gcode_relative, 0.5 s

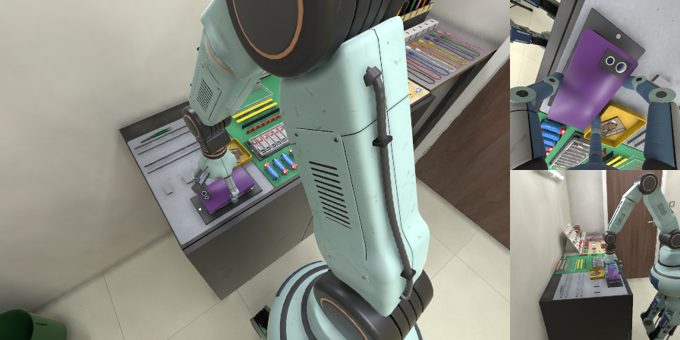R 385 34 45, -1 -1 -100, 100 3 -1, 91, tips 0 -58 147, 43 27 147, -43 27 147. Camera 30 169 643, 47 -33 -82, -57 -82 0

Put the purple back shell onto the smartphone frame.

G91 G1 X0.4 Y1.0 Z-12.2 A1.1 B-0.8 C-1.7 S75.9
M100 (thumb) 0.0 2.0 0.0
M100 (index) -2.4 -0.6 0.1
M100 (middle) 1.7 -1.6 0.1
